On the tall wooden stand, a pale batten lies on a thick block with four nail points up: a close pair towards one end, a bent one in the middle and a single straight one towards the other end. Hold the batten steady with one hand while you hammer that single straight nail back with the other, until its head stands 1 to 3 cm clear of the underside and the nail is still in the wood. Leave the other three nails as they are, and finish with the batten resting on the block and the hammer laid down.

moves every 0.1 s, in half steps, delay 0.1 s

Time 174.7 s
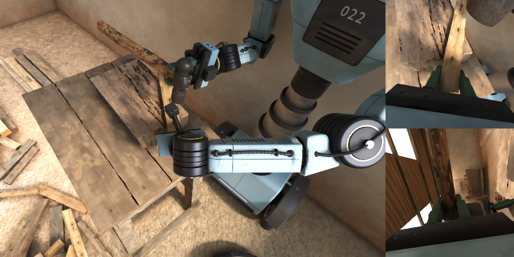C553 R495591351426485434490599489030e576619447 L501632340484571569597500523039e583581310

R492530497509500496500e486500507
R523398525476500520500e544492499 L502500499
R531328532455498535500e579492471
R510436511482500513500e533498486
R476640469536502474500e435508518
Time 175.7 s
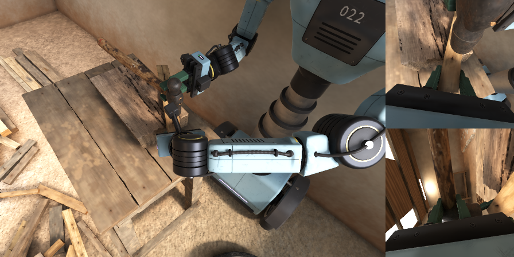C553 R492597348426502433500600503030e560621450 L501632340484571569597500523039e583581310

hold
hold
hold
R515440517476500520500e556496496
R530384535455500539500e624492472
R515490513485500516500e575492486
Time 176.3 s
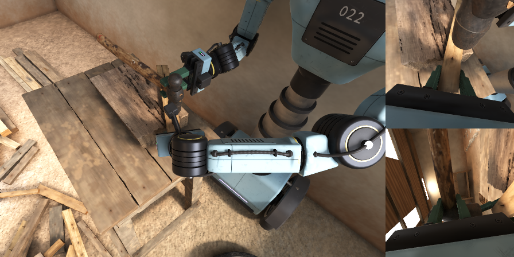C553 R492592350425493434494600496030e565620450 L501632340484571569597500523039e583581310

R477684466543500470500e448504516
R468682466546500467500e425508518
R498504501504500500500e490498507
R525390526475500523500e550490498
R530326535455500535500e585492468
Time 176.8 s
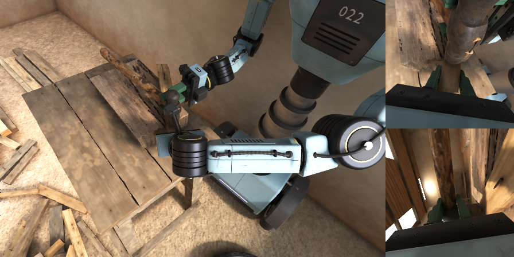C553 R492606349425500434498600503030e567620450 L501632340484571569597500523039e583581310

R507452510485500510500e526500490
R473662466543500469500e421508520
R468674466547500469500e418508519
R498506501504500500500e493498508
R525390528473500522500e558492497
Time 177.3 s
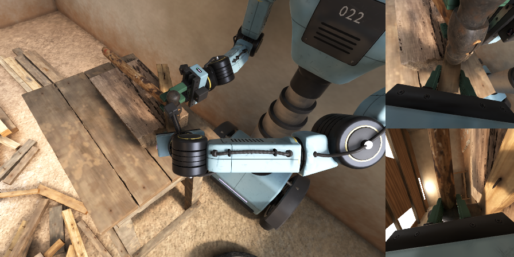C553 R491608347426502433499600505031e565620450 L501632340484571569597500522040e583581310

R528328535453500536500e588494467
R507452510485500511500e527500487
R477652466541500469500e425508520
R470680465548500466500e412508520
R495524498507500497500e484498508
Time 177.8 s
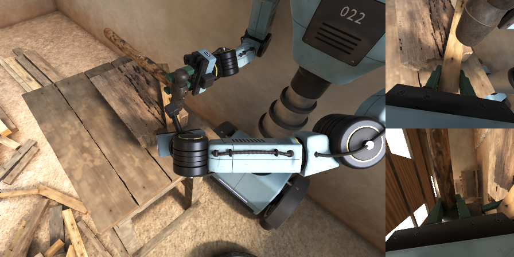C553 R493601349425495434494600499030e569620450 L501632340484571568597500523039e583581310

R521402525476500520500e552492497
R530328535455500535500e589492469
R511424515478500515500
R481624474533502476500
R464690462554502461500e390510524
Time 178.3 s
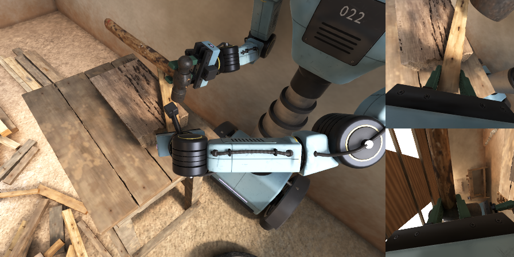C553 R495587353427479435485598486030e576619448 L501632340484571569597500523039e583581310

R483538484525500483500e407506518
R505418506501500502500e445500511
R508418507494500510500
hold
hold
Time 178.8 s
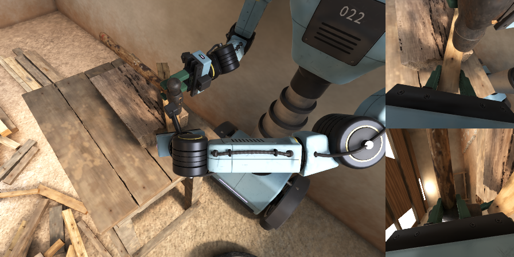C553 R492597349425502434498600506030e558620451 L501632340484571568597500523039e583581310

hold
hold
hold
R514446515476498516500 L500498500497500499500
R526396532455498530500 L500498500495500498500
R522450523e601492479 L503496501494500501500
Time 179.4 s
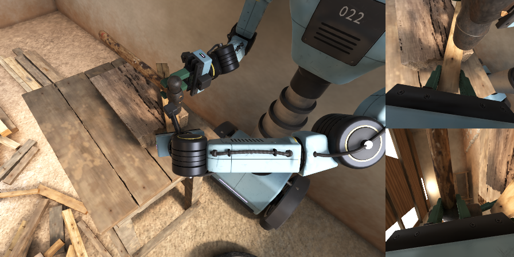C553 R493593350425494434493600498030e563620451 L501632340484572568597499523039e583581310

R489622481525500483500e486498509
R468710460555500463500e414506519
R485582487524500484500e457504512
R516422519480500514500e531496501
R530344535460500532500e579492484
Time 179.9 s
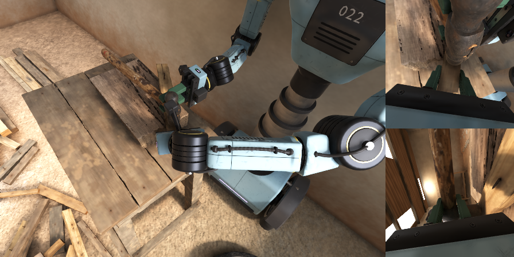C553 R491608348425503434500600504030e565620451 L501632340484573566597500523039e584581309

R520378524467500524500e561494475
R488566484518500487500e468502507
R467700458553500463500e403510520
R482596484525500483500e452504512
R512430516482500513500e528496502
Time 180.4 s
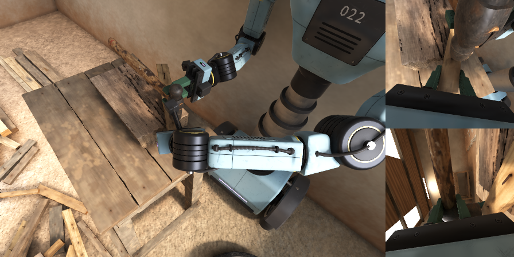C553 R492608348425502433498600505030e565620451 L501632340484574565597500523040e584581309

R529350533464500531500e577492485
R522364527465500528500e571496473
R493538490510500493500e482502504
R467698458553502462500e397510520
R472606474540502472500e398506513
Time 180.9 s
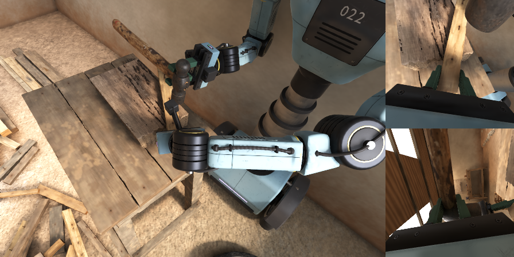C553 R495593351426486434489599492030e572619450 L501632340484574566597501523039e583581310

R498424501504500498500e430502507
R511396510493498508500
hold
hold
hold
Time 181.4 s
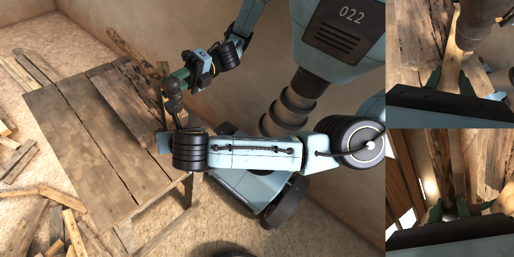C553 R492596349425502433499600505030e556620452 L501632340484574566597500523039e583581309

hold
R471500496508498494500 L500498500497500499500
R440504491518498487500 L502498499492500497500
R417506489524496484500e363478492 L500498500490500498500
R410508488524494482500e358462490 L502496499492500497500
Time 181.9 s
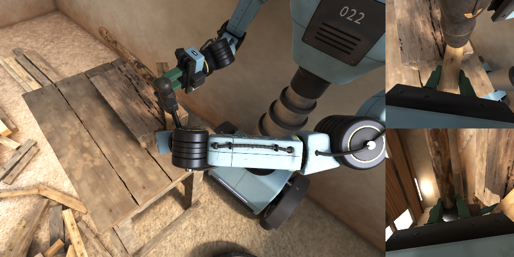C553 R486597347427510433504599511030e545620451 L501632340485576563597500523039e583581309

R408508488526494481500e367452486
R411510489528496480500e384448480 L500498500500500500527
R418514490527498478500e402448476
R426518493527498478500
R433524494527498478500 L500500500500500500500
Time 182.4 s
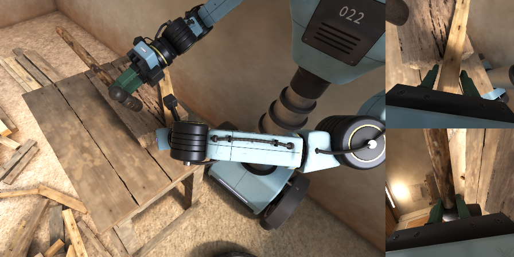C553 R462601344436541436521591537030e511607447 L501631340486578560597500523059e583580309

R442528494527498478500 L501496497
R452532496527498478500 L506478484
R459536497527500478500 L509456467
R464540499525500479500 L512438459
R469544499525500479500 L512432459
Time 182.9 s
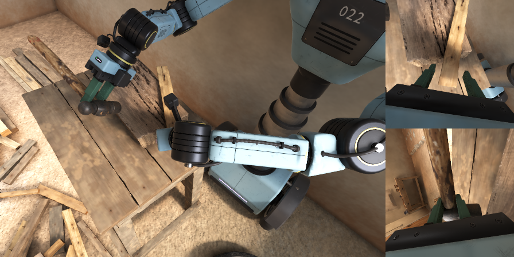C553 R448610342448567447536573557030e497598437 L502628337486579560597500523066e584579306

R471546500527502478500 L511434464
R473544499527502478500 L510444469
R474544501527502478500 L507452477
R477546502527502478500 L505462482
R481546502525502479500 L503480492
